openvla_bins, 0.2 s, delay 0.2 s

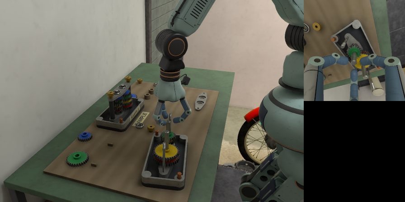R 53 66 853, 0 90 44, 34 42 -84, 29, tips 0 -23 132, 19 12 132, -20 11 133. Base. Camera 1353, -1 -89 -45

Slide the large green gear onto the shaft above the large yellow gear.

128 123 125 128 128 128 53 128 128 128 128 128 128 128 128 128 128 128 128
